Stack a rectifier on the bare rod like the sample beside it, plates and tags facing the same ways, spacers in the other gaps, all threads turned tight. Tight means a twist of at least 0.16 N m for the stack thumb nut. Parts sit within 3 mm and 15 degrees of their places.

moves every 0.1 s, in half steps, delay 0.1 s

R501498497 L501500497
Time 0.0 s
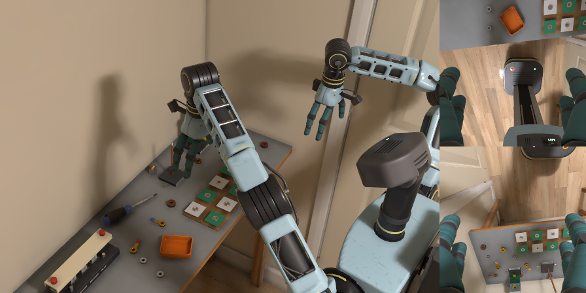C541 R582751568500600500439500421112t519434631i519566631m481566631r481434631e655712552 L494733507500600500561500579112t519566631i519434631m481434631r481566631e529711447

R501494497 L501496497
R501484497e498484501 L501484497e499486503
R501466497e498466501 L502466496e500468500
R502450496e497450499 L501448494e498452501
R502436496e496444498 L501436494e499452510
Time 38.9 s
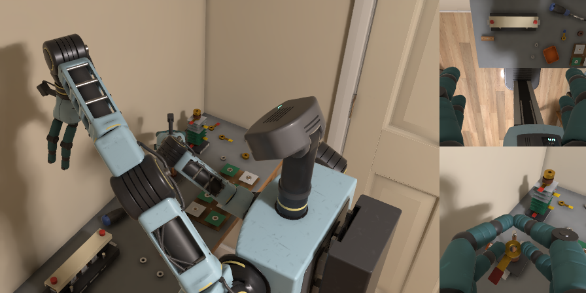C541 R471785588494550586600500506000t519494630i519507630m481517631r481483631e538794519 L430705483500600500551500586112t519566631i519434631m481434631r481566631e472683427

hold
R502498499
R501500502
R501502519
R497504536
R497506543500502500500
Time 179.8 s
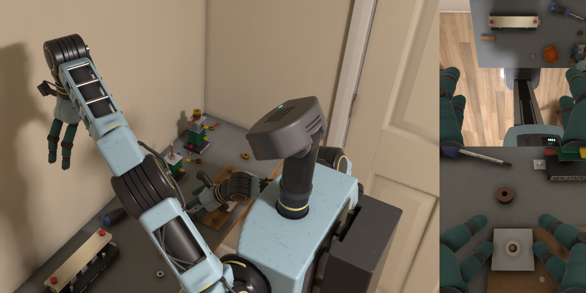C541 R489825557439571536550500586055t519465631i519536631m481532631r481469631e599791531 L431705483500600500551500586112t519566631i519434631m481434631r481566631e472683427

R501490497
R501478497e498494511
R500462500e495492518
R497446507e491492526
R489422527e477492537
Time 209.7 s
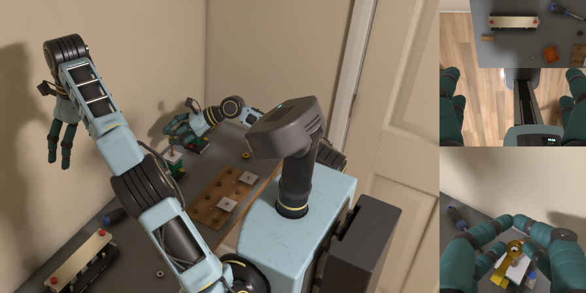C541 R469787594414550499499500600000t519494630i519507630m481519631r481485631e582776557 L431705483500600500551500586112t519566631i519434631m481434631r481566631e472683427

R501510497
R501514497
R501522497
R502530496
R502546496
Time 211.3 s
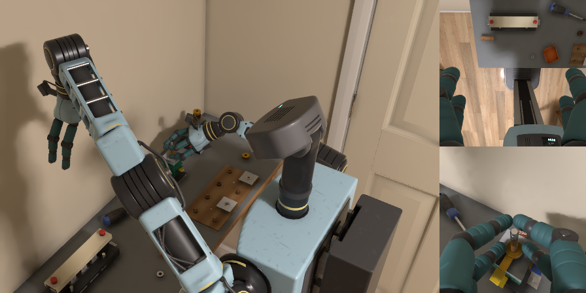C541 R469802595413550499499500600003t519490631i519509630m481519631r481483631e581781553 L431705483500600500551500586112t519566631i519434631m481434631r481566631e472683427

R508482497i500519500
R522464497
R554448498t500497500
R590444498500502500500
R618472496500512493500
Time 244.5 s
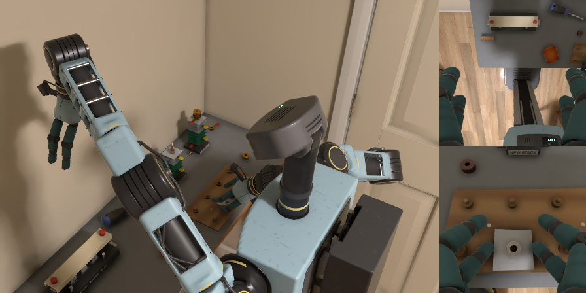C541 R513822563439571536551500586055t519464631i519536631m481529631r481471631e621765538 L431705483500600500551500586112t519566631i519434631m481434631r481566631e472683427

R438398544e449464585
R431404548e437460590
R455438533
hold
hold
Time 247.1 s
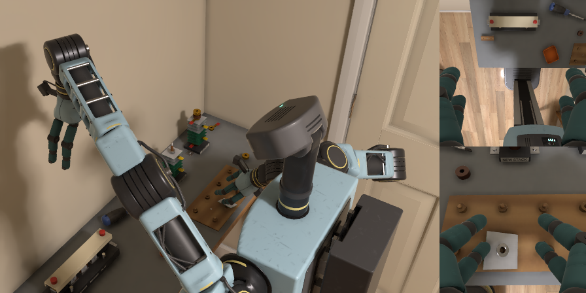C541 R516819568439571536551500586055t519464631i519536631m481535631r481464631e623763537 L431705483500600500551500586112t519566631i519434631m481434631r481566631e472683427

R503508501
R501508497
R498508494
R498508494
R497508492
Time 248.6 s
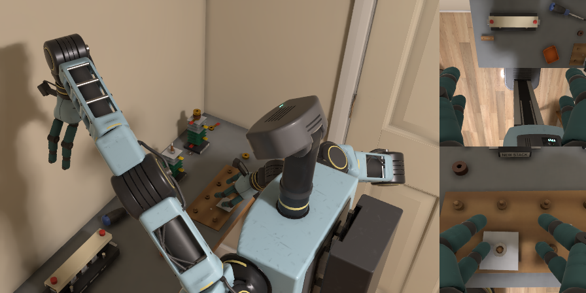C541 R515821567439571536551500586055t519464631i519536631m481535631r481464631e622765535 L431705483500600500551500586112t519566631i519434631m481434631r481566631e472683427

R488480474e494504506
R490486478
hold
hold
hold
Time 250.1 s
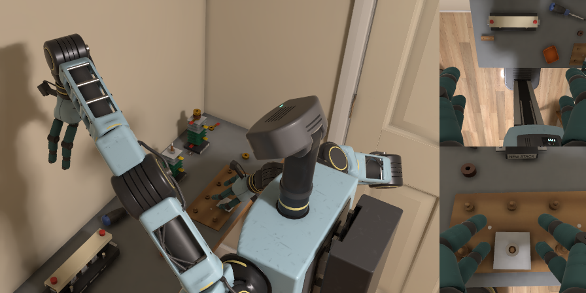C541 R513822563440571537553500585055t519464631i519536631m481535631r481464631e621767535 L431705483500600500551500586112t519566631i519434631m481434631r481566631e472683427

R501524497
hold
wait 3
R502496499
hold
hold
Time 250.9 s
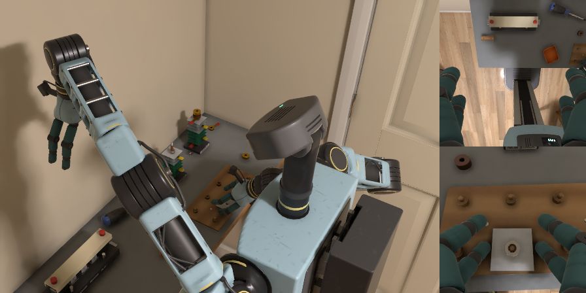C541 R513826563440571537553500585055t519464631i519536631m481535631r481464631e620770533 L431705483500600500551500586112t519566631i519434631m481434631r481566631e472683427

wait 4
Rm500496500r500504500
hold
Rr500504500
hold
Rr500503500
Rr500504500
Rr500505500
Rm500498500
Rm500497501r500505499
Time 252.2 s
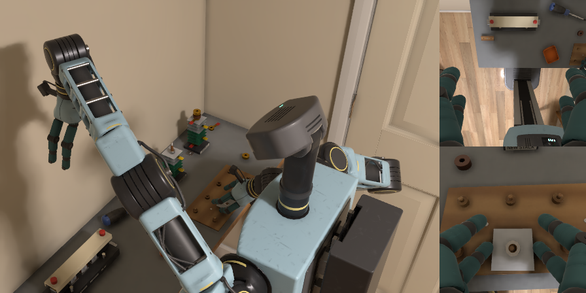C541 R513826563440571537553500585055t519464631i519536631m481532631r481468631e621770533 L431705483500600500551500586112t519566631i519434631m481434631r481566631e472683427

R502498499m500496501r500505499
Rm500495501
Rm500495500
Rm500496499
R501496497m500499499
R501488497
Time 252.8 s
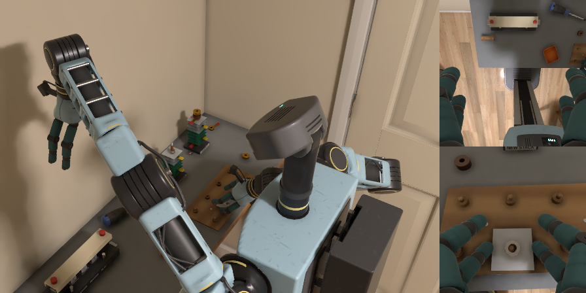C541 R514825563440571537553500585055t519464631i519536631m481531632r481468631e621770533 L431705483500600500551500586112t519566631i519434631m481434631r481566631e472683427

R501476497
R498456501m500499499r500501500e501484516
R490438507e496478529
R463414524m500497499e473476561
R438398544m500496499e446474589
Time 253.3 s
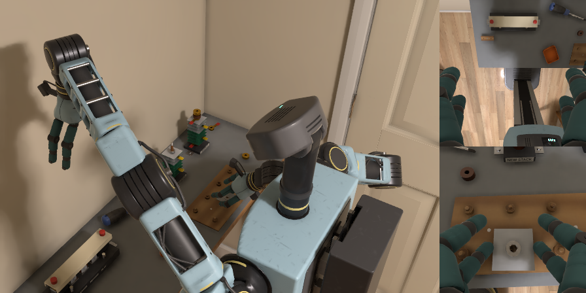C541 R513818564440571537553500585055t519464631i519536631m481533631r481468631e621768535 L431705483500600500551500586112t519566631i519434631m481434631r481566631e472683427

R416386558m500495499e423462612
R407384567503498501500r500501499e412440617
R411392562e414420605
R424402558501498502500e425418582
R431412558e425474550
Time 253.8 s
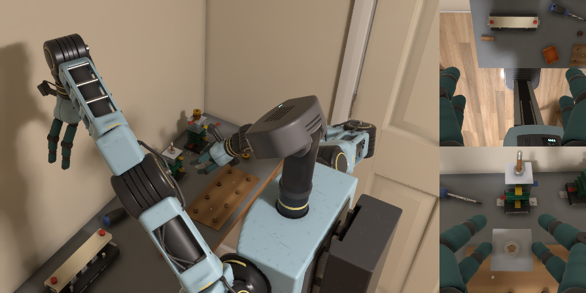C541 R494795577440571537552500585055t519464631i519536631m481530630r481467631e606758557 L431705483500600500551500586112t519566631i519434631m481434631r481566631e472683427

R424424566e412538527
R407438567501496502500
R402478563
R410522553
R433544537
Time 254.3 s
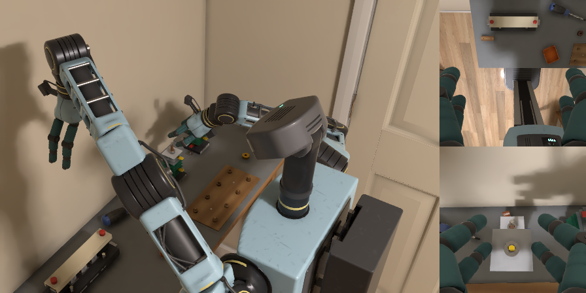C541 R477783592440571536551500586055t519464631i519536631m481530630r481467631e586762564 L431705483500600500551500586112t519566631i519434631m481434631r481566631e472683427

R455538523
R478520510
hold
R499502498
hold
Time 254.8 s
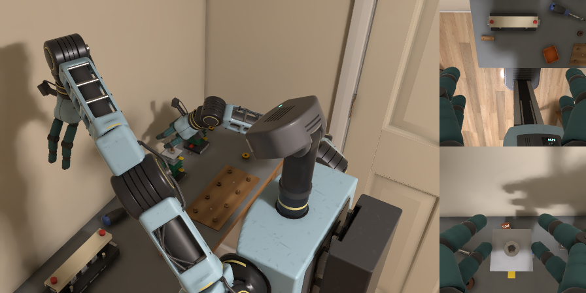C541 R469789596439571536551500586055t519464631i519536631m481530630r481467631e576768563 L431705483500600500551500586112t519566631i519434631m481434631r481566631e472682426

hold
R499498498
R497496499
hold
hold
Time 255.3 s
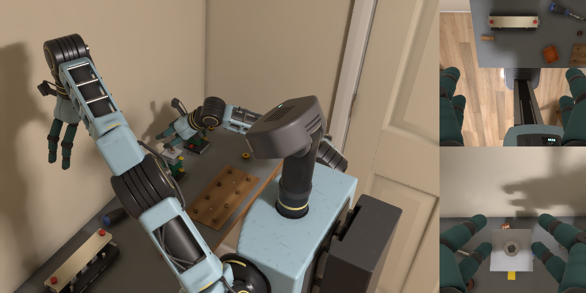C541 R468790596439571536551500586055t519464631i519536631m481530630r481467631e576768563 L431705483500600500551500586112t519566631i519434631m481434631r481566631e472683427

hold
R502506499
R502512499
hold
R501504497
hold
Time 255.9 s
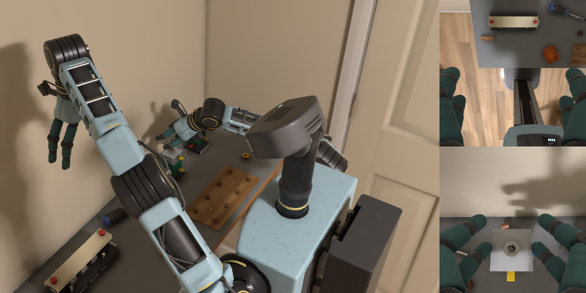C541 R468791597439570536551500586055t519464631i519536631m481530630r481467631e575769563 L431705483500600500551500586112t519566631i519434631m481434631r481566631e472683427

hold
R502500496
R502504496
R502508496
R501514497
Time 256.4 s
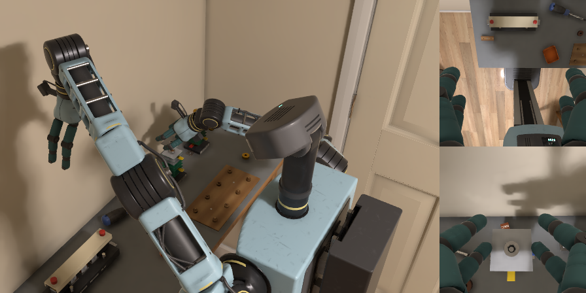C541 R468792597439570536551500586055t519464631i519536631m481530630r481467631e576769563 L431705483500600500551500586112t519566631i519434631m481434631r481566631e472683427

R501520497
R501526497
R501526497
R501522497
hold
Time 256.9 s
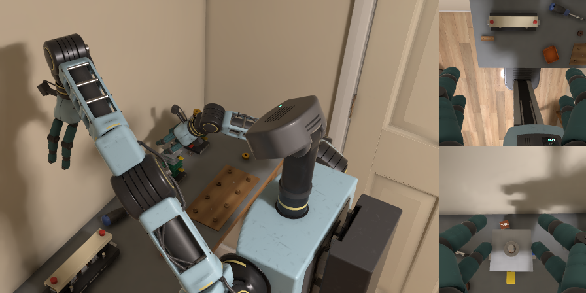C541 R468796597439571536551500586055t519464631i519536631m481530630r481467631e576771562 L431705483500600500551500586112t519566631i519434631m481434631r481566631e472683427

R502506496
hold
hold
hold
hold
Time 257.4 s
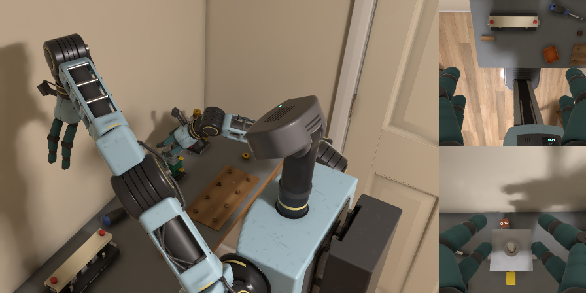C541 R469798597439570536551500586055t519464631i519536631m481530630r481467631e576771561 L431705483500600500551500586112t519566631i519434631m481434631r481566631e472683427

hold
R501496497
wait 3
Rm500501500r500502500
R501500497r500501500
Rt500499500i500501500r500499500
R502496496t500496500i500504500m500502500r500496500
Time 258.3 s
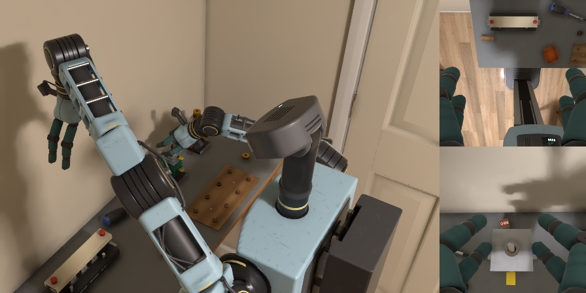C541 R468798597439570536551500586055t519464631i519536631m481531630r481467631e576771561 L431705483500600500551500586112t519566631i519434631m481434631r481566631e472683427

R507482493t500497500i500503500m500503500
R517464489m500505500r500496500
R538450474m500506500e539468512
R562446463
R566454458m500503501
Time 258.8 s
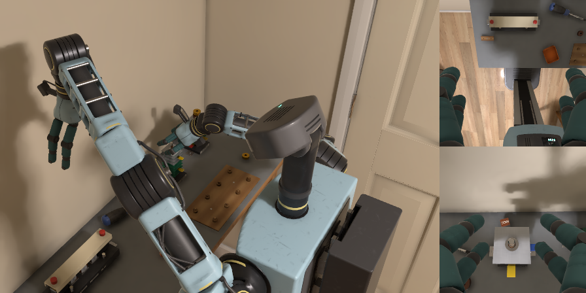C541 R471794595439570536551500586061t519461631i519538631m481536630r481462631e579769562 L431705483500600500551500586112t519566631i519434631m481434631r481566631e472683427

R553464464
R530478477
hold
hold
hold
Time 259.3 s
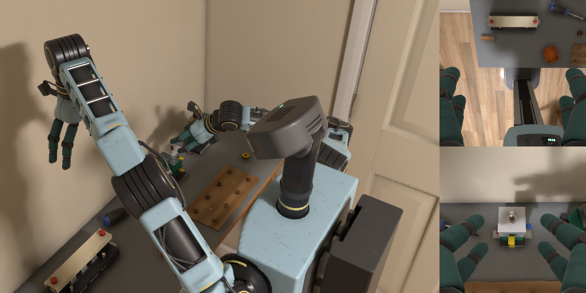C541 R481787589439570537551500586061t519461631i519538631m481539631r481462631e590761564 L431705483500600500551500586112t519566631i519434631m481434631r481566631e472683427

hold
Rt500505500i500495500m500495500r500505500
hold
Rt500505500i500495500r500505500
Rt500505500i500495500m500495500r500505500
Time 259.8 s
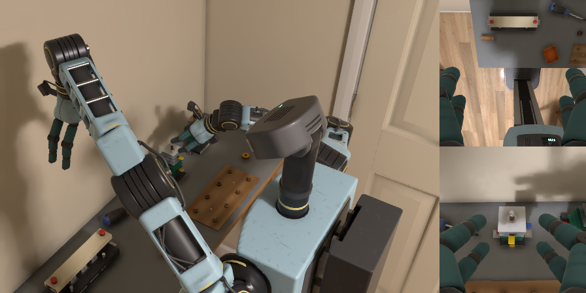C541 R481787589439570536551500586054t519465631i519535631m481536631r481465631e590761564 L431705483500600500551500586112t519566631i519434631m481434631r481566631e472683427

Rt500505500i500495500m500495500r500505500
Rt500505500i500495500m500495500r500505500
Rt500505500i500495500m500494500r500505500
R502498496t500505500i500494500m500494500r500505500
Rt500505500i500494500m500494500r500505500
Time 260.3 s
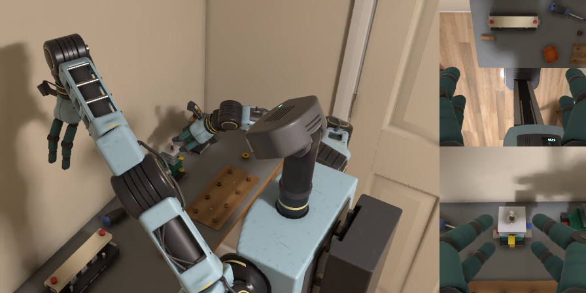C541 R481787589439571536551500586041t519472631i519529631m481529631r481471631e590761564 L431705483500600500551500586112t519566631i519434631m481434631r481566631e472683427

Rt500505500i500494499m500494499r500505500
Rt500505500i500494499m500494499r500505500
Rt500505500i500494500m500494500r500504500
Rt500505500r500504500
Rt500505500i500496500m500496500r500504500
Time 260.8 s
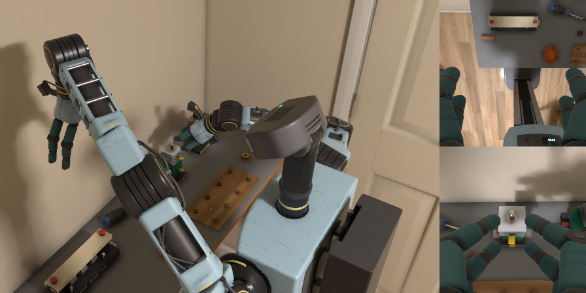C541 R481787589439571536551500586024t519480631i519520631m481521631r481478631e590761564 L431705483500600500551500586112t519566631i519434631m481434631r481566631e472683427

Rt500505500i500495500m500495500r500504500
Rt500505500i500495500m500495500r500504500
Rt500505500i500495500m500495500r500504500
Rt500504500i500495500m500495500r500504500
Rt500503500i500496500m500496500r500504500
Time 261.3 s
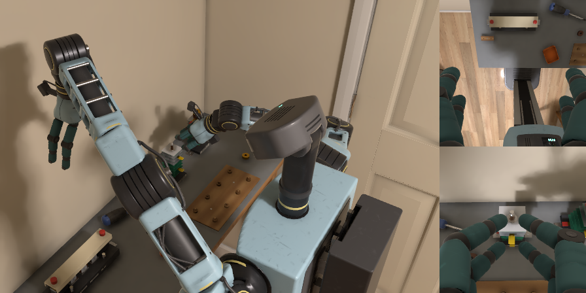C541 R481787589439571536551500586010t519488631i519514631m481514631r481484631e590761564 L431705483500600500551500586112t519566631i519434631m481434631r481566631e472683427

Rm500497500r500504500
Rr500504500
Rt500503499i500495498m500495498r500504499
Rt500500501i500499500m500499500r500502500
Rt500499500i500501500
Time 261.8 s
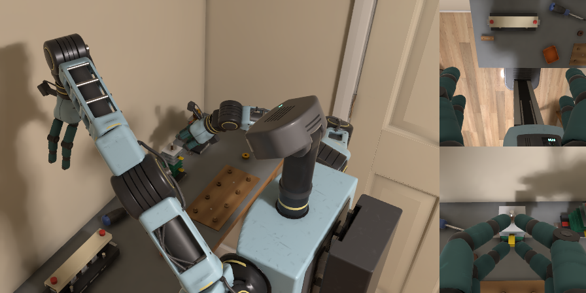C541 R481787589439571536551500586002t519491631i519509631m481509631r481490631e590761564 L431705483500600500551500586112t519566631i519434631m481434631r481566631e472683427

R503498501i500502501m500502501
R512496514501504502500
R523496535502508503500
R543496568504518507500
R559496595507524510500
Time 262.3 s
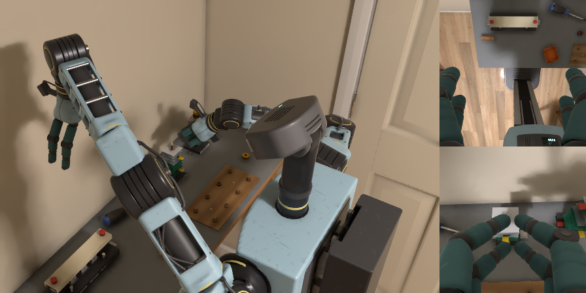C541 R483787593439570538553500584003t519490631i519510631m481509631r481490631e591759564 L431705483500600500551500586112t519566631i519434631m481434631r481566631e472683427

R572494618509532513500
R579494630512534514500
R580496634513536513500e527498487
R579500637515536512500e514514488
R569510639514536510500
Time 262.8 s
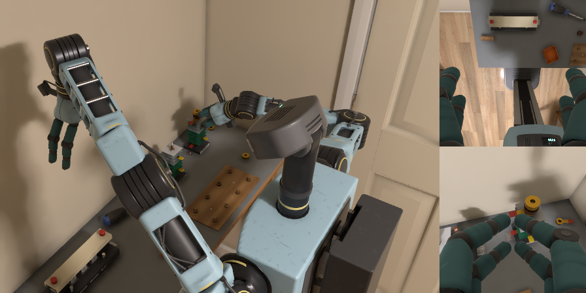C541 R498786620444561556571501570003t519490631i519510631m481510631r481490631e600753562 L431705483500600500551500586112t519566631i519434631m481434631r481566631e472683427

R556524641514534510500
R532546638513532508500
R507568625512526507500
R489586592509518503500
R483594554507512503500
